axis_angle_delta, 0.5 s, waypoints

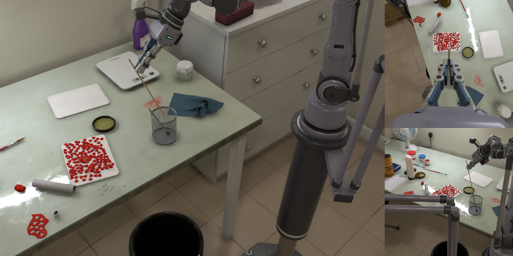R 515 -31 293, 53 25 -81, 43 -90 0, 3. Camera 282 922 917, 7 -75 -66, -99 -11 2

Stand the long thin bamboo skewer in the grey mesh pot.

position: -1.5 -0.9 -7.2; rotation: -0.68 0.71 0.18 0.2; gripper: 0.0
